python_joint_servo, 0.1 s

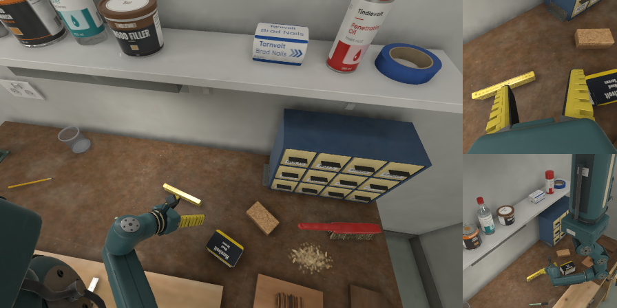R joints -136 -43 20 109 -46 -81 -106, 15 274 993, 42 58 -70, 88 -45 16, 92. Torso joints 642. Base. Camera 189 70 1667, -9 55 -83, 99 16 0
arm.servo_j([-2.370, -0.751, 0.352, 1.903, -0.799, -1.420, -1.842])
arm.gripper.move(0.092)
torso.move(0.642)
base.move(0.000, 0.000, 0.000)

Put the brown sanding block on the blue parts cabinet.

arm.servo_j([-2.309, -0.713, 0.350, 1.886, -0.792, -1.449, -1.672])
